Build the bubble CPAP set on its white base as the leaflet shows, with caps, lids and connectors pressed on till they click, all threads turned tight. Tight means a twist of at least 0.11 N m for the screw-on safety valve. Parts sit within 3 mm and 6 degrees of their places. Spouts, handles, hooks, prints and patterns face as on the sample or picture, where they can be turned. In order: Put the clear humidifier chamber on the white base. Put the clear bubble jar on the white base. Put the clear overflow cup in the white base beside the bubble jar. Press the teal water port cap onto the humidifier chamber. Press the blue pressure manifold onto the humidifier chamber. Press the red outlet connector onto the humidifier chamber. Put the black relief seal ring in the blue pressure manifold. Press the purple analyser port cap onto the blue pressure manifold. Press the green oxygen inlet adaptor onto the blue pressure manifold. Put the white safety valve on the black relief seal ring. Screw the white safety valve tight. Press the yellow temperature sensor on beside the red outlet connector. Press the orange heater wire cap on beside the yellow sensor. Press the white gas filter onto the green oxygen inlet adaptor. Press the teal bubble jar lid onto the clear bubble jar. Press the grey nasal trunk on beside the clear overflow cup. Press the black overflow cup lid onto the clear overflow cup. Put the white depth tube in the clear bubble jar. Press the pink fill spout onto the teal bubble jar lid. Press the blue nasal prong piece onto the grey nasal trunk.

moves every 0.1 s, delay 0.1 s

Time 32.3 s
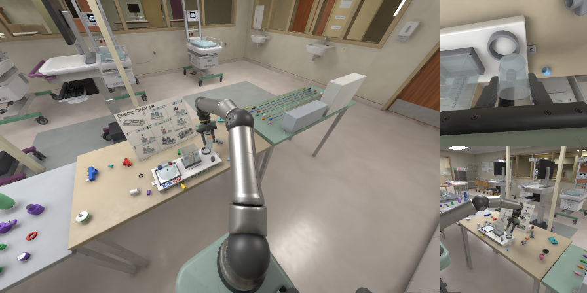C543 R483651414515589458591504542047e516577361

R491508501498508496500
hold
hold
hold
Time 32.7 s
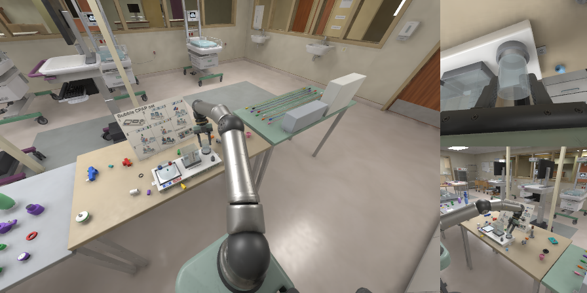C543 R478654414514587453596500529047e510583363

hold
R500500499
R500502499500500501500
R500504500
R500505500
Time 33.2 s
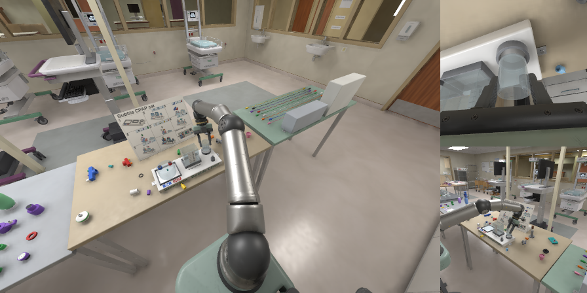C543 R478655414514587453596500529047e511583363

R500505500
R500506500
R500506500
R500506500
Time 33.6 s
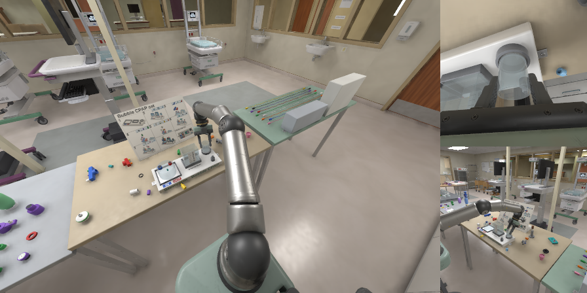C543 R478657414514587453596501529047e511584364

R500505500
R500505500
R500505500
hold
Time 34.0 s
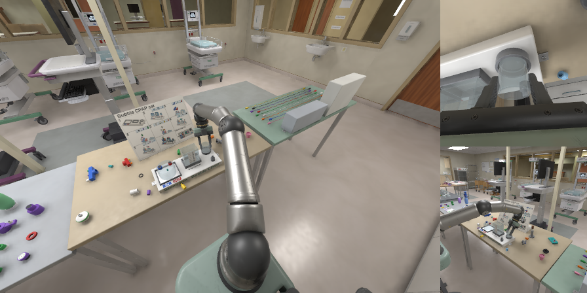C543 R478659414514587453596501529047e511585364

R500501500
hold
hold
R500501500500500500510
R500501500500500500509
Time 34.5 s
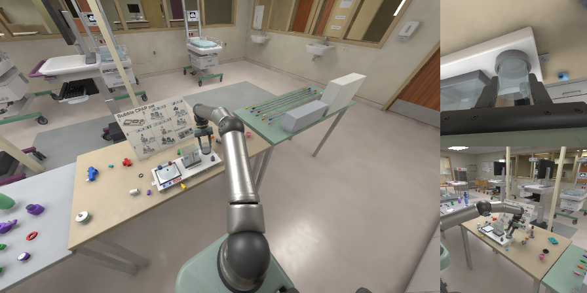C543 R478660414514587453596501529050e511585364

R500500500
hold
R499493502
R498481505
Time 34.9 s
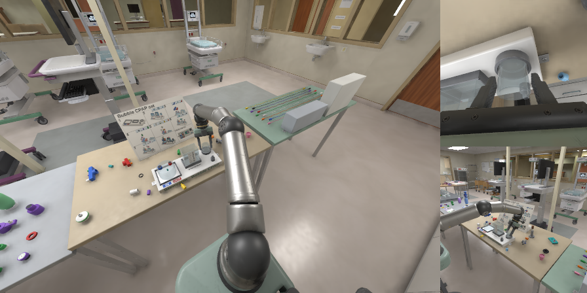C543 R478660414514587453596501529056e511585364

R491472507501498502500
R481472509503494506500
R467480509506490511500
R453492508509486515500e490498498
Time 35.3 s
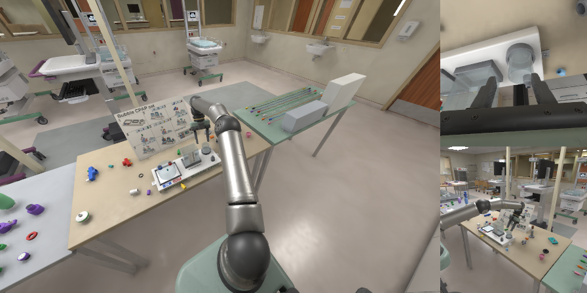C543 R472649417511589457593506535056e507584363

R445501507511484517500
R443507506512482518500
R444510506512482517478
R446514507513483515500
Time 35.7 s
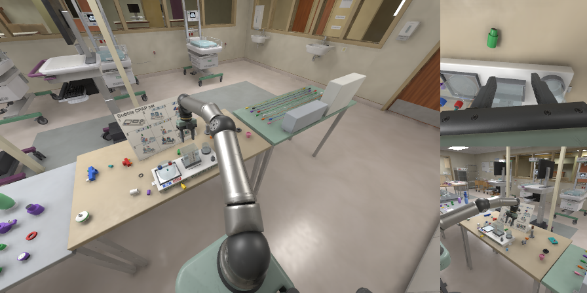C543 R448649420496596473578520560056e502583362

R447519507514483514500
R450520506514484513500
R456520506512486511500
R466518504510489508500
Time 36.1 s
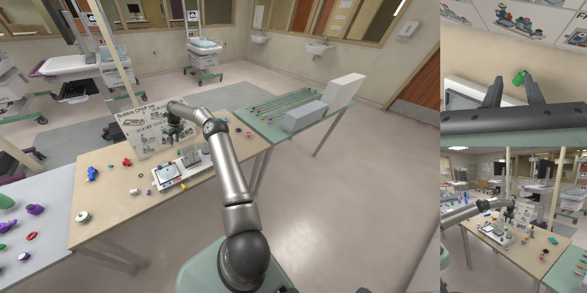C543 R425657423481598489555520581034e496586362

R478512503507493505500
hold
hold
hold
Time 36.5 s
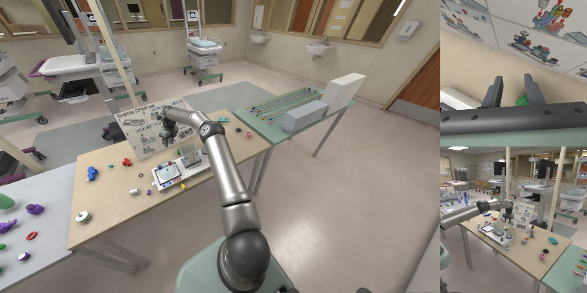C543 R417662424476597495547516587034e493589362

R500500500
B500503500
B500512500
B500524500
B500536500
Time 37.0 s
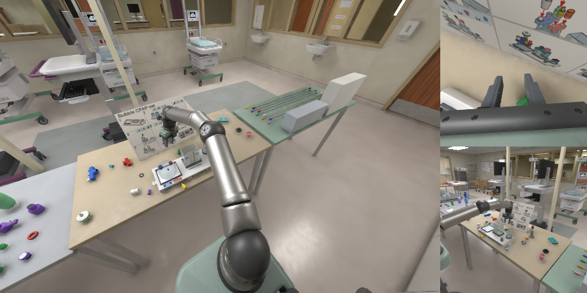C544 R417661424475597495547516587034e492589362

B500546499
B500554499
B500559499
B499562499
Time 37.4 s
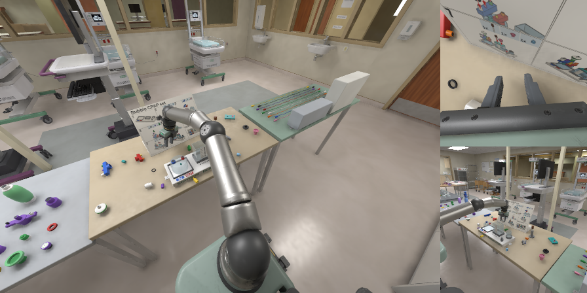C543 R417661424475597495547516587034e492589362

B499562499
B500560499
B500556500
B500549500
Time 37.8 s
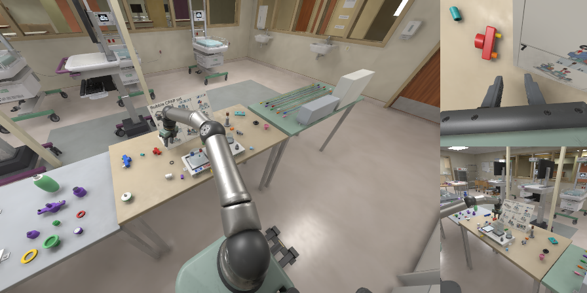C543 R417661424476597495547516587034e493589362

B499539499
B499528499
B500517500
hold
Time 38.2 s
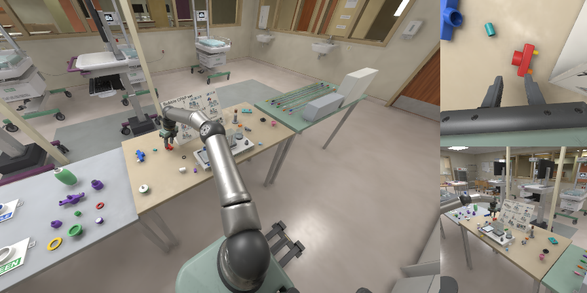C543 R417661424476597495547516587034e493589362

hold
hold
hold
hold
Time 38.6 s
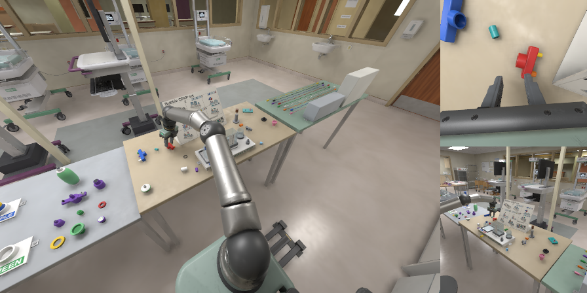C543 R417661424476597495547516587034e493589362

hold
R487500501504496502500
R473500501507492505500
R462501501510489506500
